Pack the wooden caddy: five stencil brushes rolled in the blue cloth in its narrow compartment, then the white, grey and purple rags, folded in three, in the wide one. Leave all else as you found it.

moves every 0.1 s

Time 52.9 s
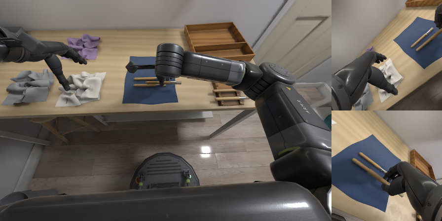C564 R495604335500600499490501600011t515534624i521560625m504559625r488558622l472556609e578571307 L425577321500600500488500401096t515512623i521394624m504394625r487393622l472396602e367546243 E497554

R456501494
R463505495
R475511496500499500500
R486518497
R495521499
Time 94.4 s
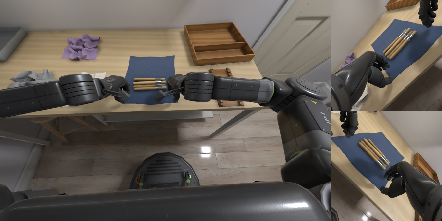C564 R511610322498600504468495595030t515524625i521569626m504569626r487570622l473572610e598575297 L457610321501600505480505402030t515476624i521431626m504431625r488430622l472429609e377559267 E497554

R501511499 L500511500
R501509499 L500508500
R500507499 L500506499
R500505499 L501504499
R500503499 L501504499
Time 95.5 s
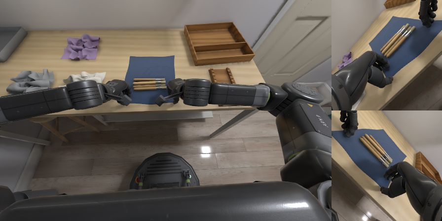C564 R511616322498600505469495595030t515524625i521569626m504569626r487570622l473572610e599578295 L457616321501600505480505402030t515476624i521431626m504431625r488430622l472429609e377562266 E497554

R500502498 L500502498
R501502498e500498501 L500501498
R501502498e500498501 L500501499
Re500499500
hold
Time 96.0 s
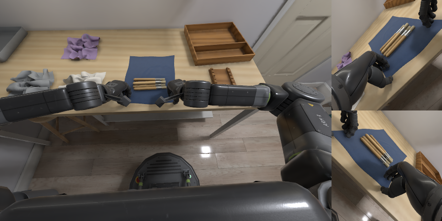C564 R511617322498600505468494595029t515525624i521569626m504569626r487570622l473572610e599578295 L457617321502600505479505402029t515476624i521431626m504431625r488430622l472429609e377563266 E497554

Rt501499500 Lt500500501
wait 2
R500501501t500505500i500494500m500494500r500495500l500495500 L500501501t500496500i500506500m500505500r500505500l500505500
R500501502t500504500 L501501502t500494500
R499501503t500505500i500493499m500494499r500495500 L501501503i500506500m500505500r500505500l500505500
Rt501506500i500493500m500494500r500495500l500494500 L501501503t500493500i500506500m500505500r500505500l500506500
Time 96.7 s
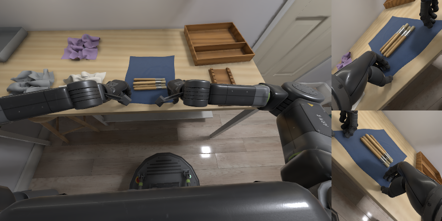C564 R510617323498600505468495595022t514527625i521563626m504563626r487565622l473567610e599578296 L457617321502600505479505402021t515473625i521437626m504436625r488435622l472433609e377563267 E497554

R500501503m500494500r500495500l500494500 L501501503t500494500i500506500m500505500r500505500l500506500
R500501503t501506500i500495500m500495500r500495500l500494500 L501501503t500493500i500506500m500505500r500505500l500506500
R500501504t500507499i500493499m500494499r500495500l500494500 L501501504t500492499i500507500m500505500r500505500l500506500
R499501504t500507500m500494500r500495500l500494500 L500501504t500491499i500507500m500505500r500505500l500506500
Rt500507500i499495500m500495500r500495500l500494500 L500501504t500492499i500507499m500505500r500505500l501506500
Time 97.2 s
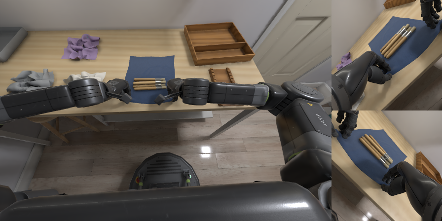C564 R510617324498600505469495595006t515533625i522553625m504554625r487557622l472558610e598578296 L457617323502600504479505402005t515465625i521446626m504443626r488443622l472443610e378563267 E497554

R499501502t500506500i499496500m500495500r500494500l500494499 L500501503t500493500i500507498m500506500r500506500l501506500
R500501502t500508499i500495499m500494499r500494500l500494499 L501500502t500494500m500506500r500506500l500506500
Rt500508499i500495499m500495500r500494500l500495500 Lt500493499m500506499r500506500
Rt500508499r500495500 Lt500492499m500505500r500505500
Rt500509499 Lt501489497i499503499m500502499
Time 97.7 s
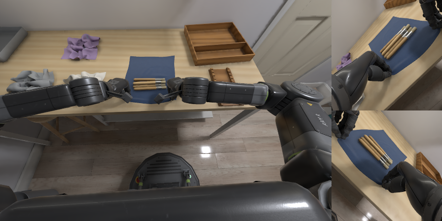C564 R510617325498600505468495595000t515538626i521549625m504548626r487549622l472550610e598578296 L458617323502600505479505402000t515460626i521451625m504451626r487452622l472451610e378563268 E497554

Rt500509499 Lt503474489i498512495m501506496
Rt501512496i499496499m500496498 Lt505461478i497520490m501511493
Rt503528487i498487494m501492495 Lt507459475i498524488m501513493
Rt505543477i497479489m502488492
Rt506545475i496478488m502487492
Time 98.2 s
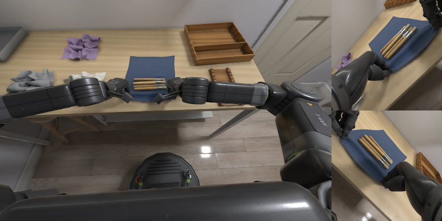C564 R510617325498600505469494595000t513547623i524544624m504546625r487547622l472549610e598578296 L458617323502600505479505402000t513453623i522451625m504451626r487453622l472451610e378563268 E497554

Rt507538478i494482490 Lt507463477
Rt507532480
Ri496480489
hold
hold
hold
hold
hold
Ri496480489
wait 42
R500499499
R500496501498500499500 L499496501499500501500
R500492503497500498500 L499492503497500501500
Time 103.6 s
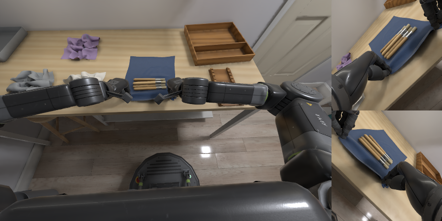C564 R510617324498600505469495595000t513555621i522546624m503546625r487547622l472549610e598578296 L457617323502600505479505402000t513453623i522451625m504451626r487453622l472451610e378563268 E497554

R501489506495500498500 L499489505495499501500
R501488506495500498500 L500488505494500501500
R501488507494501498500t507530481 L501488505494500502500
R500490506495501498500 L500489505494500502500e506489510
R500492507494500498500 L500490506495500502500
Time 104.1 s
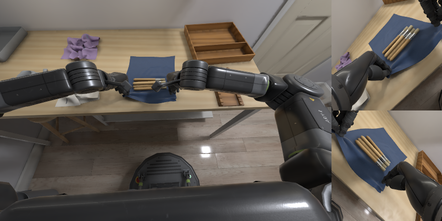C564 R510612327502600496469505595000t513555621i522546624m503546625r487547622l472549610e595574299 L457612326499600495480495402000t513453623i522451625m504451626r487453622l472451610e380559271 E497554

R500492507494500498500 L500492506495500501500
R500492508494500498500t502489503i499505501m501504500r500504500l500504500 L501493507494500501500
R500492508495500498500 L500493507494500501500
R499493508495500498500i500504501 L500493508494500502500
R499494508494500499500t502504497i500495499m501498499 L500494508494500502500
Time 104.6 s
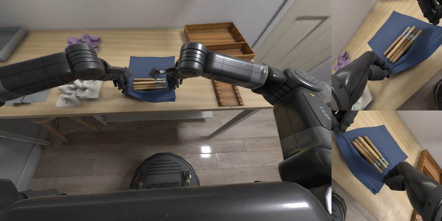C564 R510609331505599487469514594000t513554621i521548624m503549625r487550622l472552609e592570301 L457609329497599486480486403000t513453623i522451625m504451626r487453622l472451610e383556275 E497554

R500495509494500499500t501503497m500498499 L501494509494500501500
R500496510494500498500t500496500i501500500m500500501 L501496508495500501500
R500497509495500498500t498490502i501504501m500503501 L500496509495500501500
R499497509495500498500t498492502 L500497509495500501500
R500497509495500499500t498494501i502503501m499502501 L500497508495500501500
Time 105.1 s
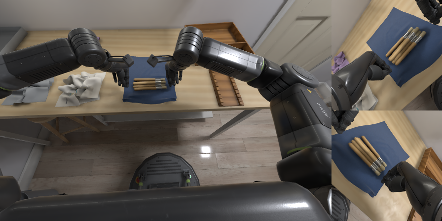C564 R510607335508597476470525592000t514552619i523547624m504548624r487551622l472553610e589568303 L456607333495597476480475405000t513451623i522451625m504451626r487453622l472451610e386554280 E497554

R500497507496500499500t497494501i502503502 L501497506496500501500
R501498504498500499500i502504502 L501497503497500501500t502505501i499498500m500498499r500496500l501497500
Rt497494501 L500498501l501496500
Ri502504501 Lt502503501i499501499m500499499
Rt496494501 Lt505470484i498520491m501509495
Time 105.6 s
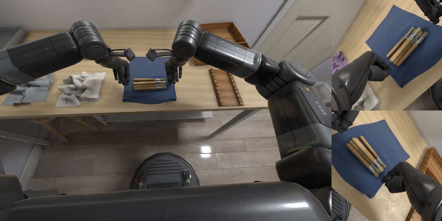C564 R509607337509596472470529591000t514551618i524547625m503547624r487551622l472553610e587568304 L456606335494596471481471406000t514455623i521447626m504450625r488450622l473447610e388553282 E497554

R500499499i502504501 Lt505472486i498519492m501508496
Rm500503502 Lt503483492i499513495m500505498
Rt496495501 Lt502496498i501507498m500502499
Ri503505502 Lt501504500i501502499m499500500
R500500499t495495501 Lt500504500
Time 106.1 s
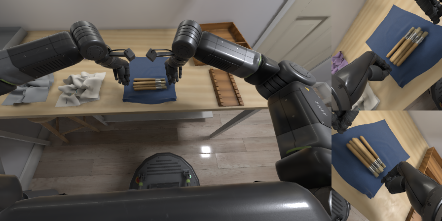C564 R509607337509596473470529591000t514550618i524546624m503547625r487551622l472553610e587568304 L456606335494596471481471406000t514453623i523448626m503450625r487449622l473447610e388554282 E497554

hold
Lt500500499
hold
hold
R500499497501500501500t495492502i501505502m499505502r500502500l500502500 L501500498502500500500t500502501i500499501m499498501r500498500l499498500
R501500495503501501500t495482503i502513503m498513503r500509500l499507501 L501500496503499499500t500512502i500490502m500489501r500491500l500493500
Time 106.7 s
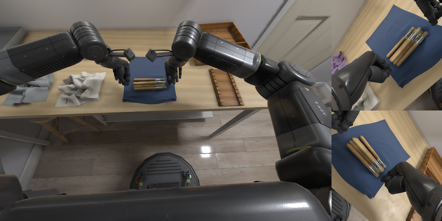C564 R509607337509596473470529591000t514550618i527550626m503547625r487551622l472553609e587568304 L456606335494596472481471406000t514456622i523448626m503449625r487449622l473446610e388554281 E497554

R501501493505501501500t495471503i501522504m498520502r500520500l499516501e507500497 L500501493505499499500t500523502i501481501m499479502r500480500l499483500
R502501492506501501500t495471501i499521502m499520501r500517500l501517500 L500501492506499499500t500524501i500480500m500484500r500483500l500483500
R502501490507501502500t500483501i498514501m500515500r500510500l501514499 L500503490507499499500t501516500i499485498m501486499r500490499
R502503488507501503500t502493501i497507499m500510500r500506500l501508499 L501504489508499499500r500493500l501491499
R502503487508501503500t503498502i499505498m501505499r500505500l500506499 L500504488509498498500r500495500
